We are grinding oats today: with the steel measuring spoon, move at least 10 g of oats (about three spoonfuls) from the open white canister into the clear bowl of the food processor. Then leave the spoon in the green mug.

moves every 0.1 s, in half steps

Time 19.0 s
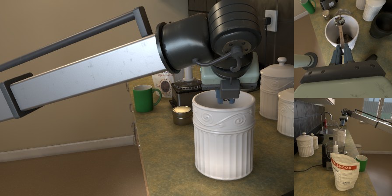C519 R535556396512570570598500483012e506523365

hold
hold
R500500500
hold
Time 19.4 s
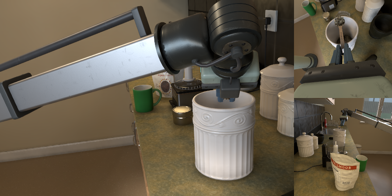C519 R535555396513569571598500482012e506523364

hold
hold
hold
hold
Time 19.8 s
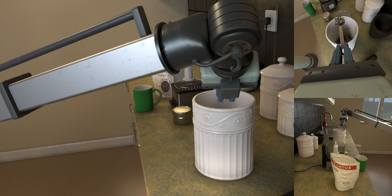C519 R535555396513569571598500482012e506523364

hold
hold
hold
hold
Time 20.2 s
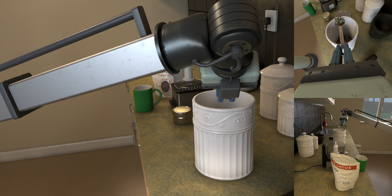C519 R535555396513569571598500482012e506523364

R494500519502502499500
R489502543502506499500
R481502573502512499500
R475502592500516500500
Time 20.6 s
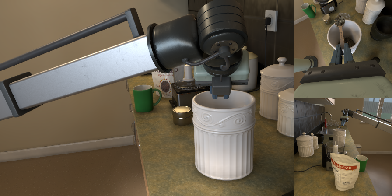C519 R533556404516568571598500478012e501523372

R469500611502518499500
R469500618500518497500
R468502624500520497500
R468502624502520499500
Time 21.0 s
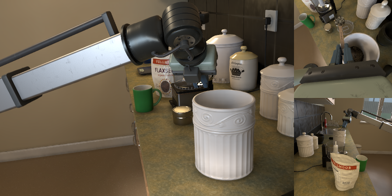C519 R527556428527568568594498465012e488524396

R466500628502520499500
R470500623502520499500
R468502627502520499500
R469502625500518497500
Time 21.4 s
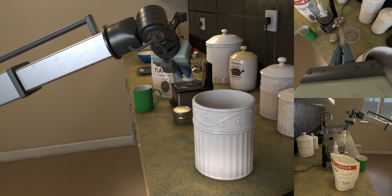C519 R520556455537567564587498451012e475526422

R469502628500518497500
R470502630502520499500
R469500628502520499500
R470500623500518497500
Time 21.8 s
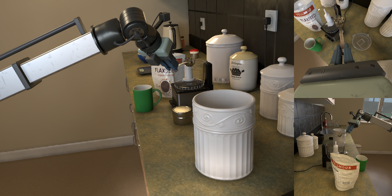C519 R514557482546567558580497439012e463527449

R473500617493516493500
R479498598482514488500
R486494569468508483500
R491494543457502481500
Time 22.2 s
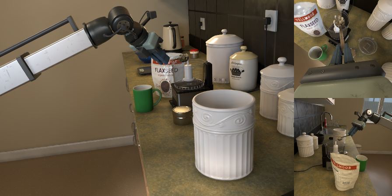C519 R509557503557569544572483433012e453526475

R495490528453500479500
R494488522450500479500
R494486516447500477500
R494486516444500476500
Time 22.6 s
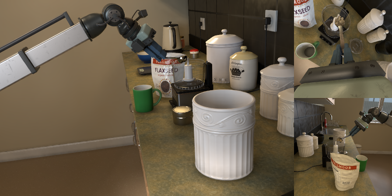C519 R508554508568571518567450446012e446523492

R493484515443500475500
R493486515440500474500
R493488517440500474500
R492490520440500474500
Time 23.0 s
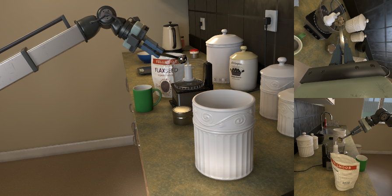C519 R506551511580559490555421475012e438526510

R492492520441500473500
R491494521441500473500
R491500521440502474500
R491500521440500474500
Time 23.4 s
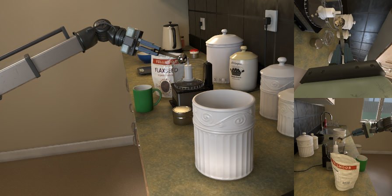C519 R505550516589534469539409512012e432538523

R491504521440500474500
R491506519441500473500
R491508521441500473500
R491510519441500476500
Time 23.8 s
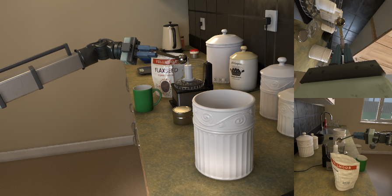C519 R503552520592501462522417551012e428556531

R492512516444500476500
R495514513449500477500
R497510510464500484500
R497506507476500490500
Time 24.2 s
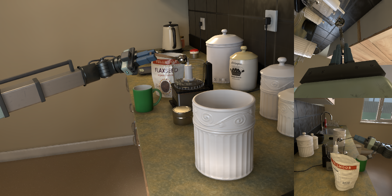C519 R501554523590475466511437577012e427571531

R498502504487500495500
hold
hold
hold
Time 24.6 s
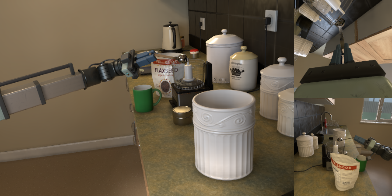C519 R501554524590471467510441580012e427574531

hold
hold
R501494492512500503500
R504488482524500510500
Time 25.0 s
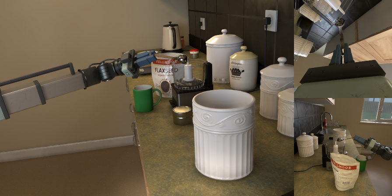C519 R501554523590473467511439579012e427572531

R507478468540500518500
R511474457553500523500
R514472451562500525500
R513474446566502527500
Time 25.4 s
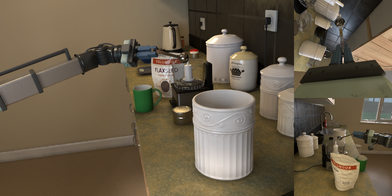C519 R504549515592499462521418553012e429555526

R512476445568500530500
R515480442568500530500
R519484427567500531500
R522490410562498532500
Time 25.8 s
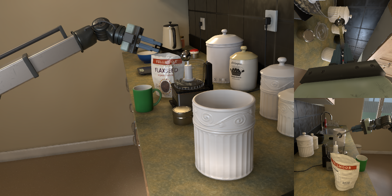C519 R507545502588537470541409509012e434532511

R526492388557496531500
R529496379547494528500
R531500372540494528500
R530502370538494529500
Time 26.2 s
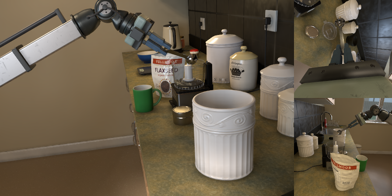C519 R512544477578562491560422480012e445518479

R530504373537494528500
R530506373539494526500
R530508373539494526500
R530510373537494528500
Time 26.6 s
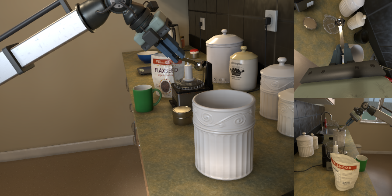C519 R519545450563576514575444464012e459512443

R530510373537494528500
R529512376537496528500
R528516374537496528500
R529516376537494528500
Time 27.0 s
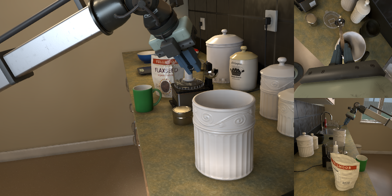C519 R525548423546580538585471456012e476511407

R529522376535494529500
R527526390528496532500
R523536437500498532500
R523544491471500528500
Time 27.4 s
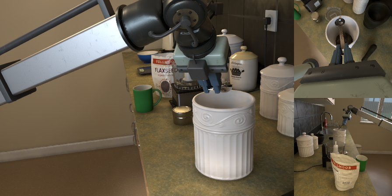C519 R531554401527581552590499456012e493515380

R520544528453500527500
R520542538447500526500
R519542540447500526500
R520548538445500527500
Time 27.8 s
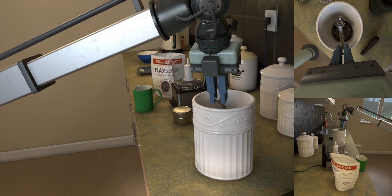C519 R535563408510597520590500456012e506515402

R515550528447500526500
R511546519449500524500
R504540502449500524500
R498530487455500523500
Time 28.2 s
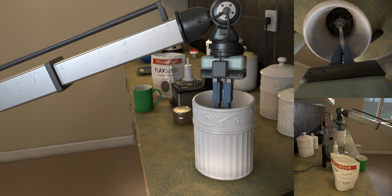C519 R537573412491598482590500456012e518523425

R496526488464500518500
R501524494470500514500
R510522510483500507500
R515516521
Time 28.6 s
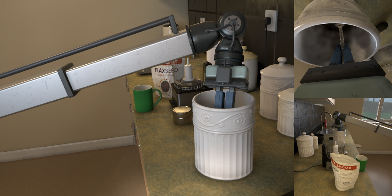C519 R537578411481591462590500456012e524532435

R517512527
R519514530
R519512530503500498500
R516512526508500497500
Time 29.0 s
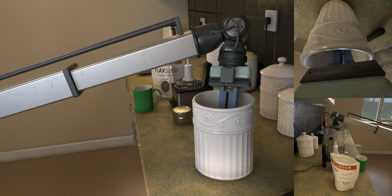C519 R541579417481591462590500456012e527533440

R510510517513500493500
R505510511516502491500
R498512501523504488500
R494514492528506485500
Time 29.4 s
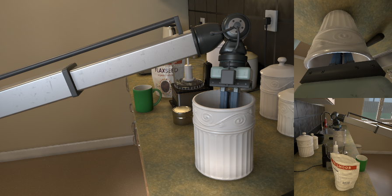C519 R542581419486595473589500454012e526532437

R488514484533506481500
R486512480533506481500
R483506480533508481500
R482500481533510481500
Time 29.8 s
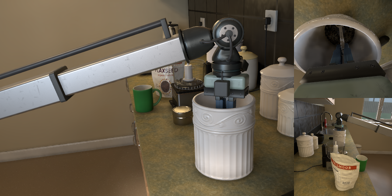C519 R539583415498600496587500450012e517532421

R481488484530512481500
R482474486529514482500
R485454489522512486500
R487440489518508487500
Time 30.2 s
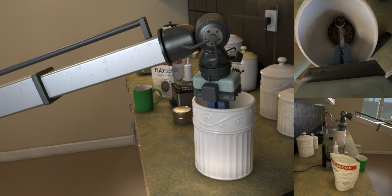C519 R536578412511598516581500442012e506528408

R490434493518502487500
R488438487521500485500
R490452485526500481500
R487462482531500478500
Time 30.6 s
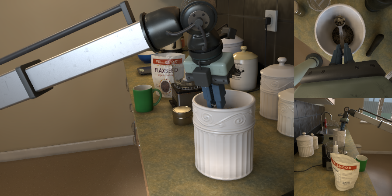C519 R533565410522593530581500441012e498520399

R483476476533500477500
R477482467533500477500
R476478466531500478500
R478472469528500480500
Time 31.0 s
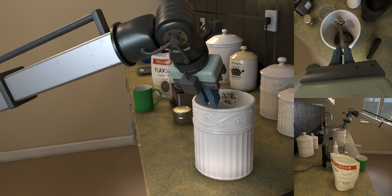C519 R529560404537578550581500441012e486523383

R484472477521500485500
R488476484515500490500
R495486493508500494500
hold
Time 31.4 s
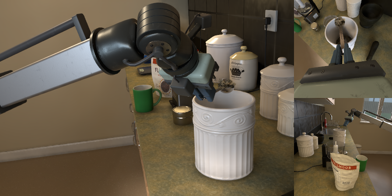C519 R526555400543569559581500441012e480523375

R501500502
R500500500
hold
hold
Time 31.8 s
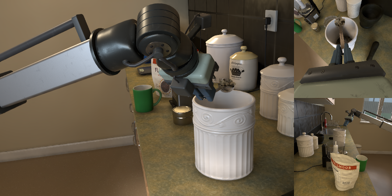C519 R526556400543568559581500441012e480524375

hold
R495500521
R493500545499502498500
R486500574
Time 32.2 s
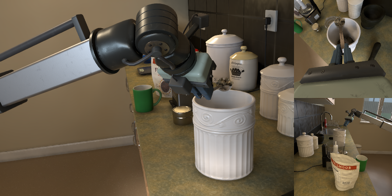C519 R526556405543569559581500441012e479524380

R481502594502504499500
R478502614502504499500
R478502617500504497500
R477502622
